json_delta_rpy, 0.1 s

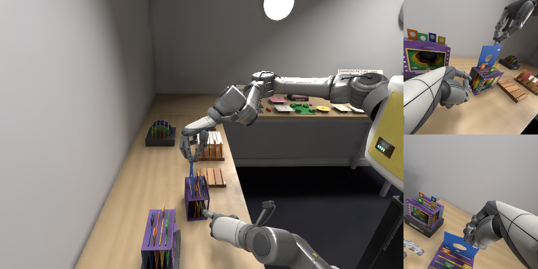R 711 -121 1078, 10 23 -97, 99 7 12, 0, tips 17 42 134, 26 55 136, 6 56 135, -11 47 60. L 605 5 927, -14 -75 -64, -98 19 0, 0, tips 27 -85 102, 31 -119 131, 6 -43 70, -10 -40 64. Base. Camera 712 522 1496, -4 -89 -46, -100 4 2

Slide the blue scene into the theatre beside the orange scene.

{"right": {"position": {"x": 0.6, "y": -0.9, "z": -4.7}, "rotation": {"roll": 0.3, "pitch": -0.1, "yaw": -0.2}, "thumb": {"thumb_x": -1.0, "thumb_y": 0.3, "thumb_z": -0.4}}}
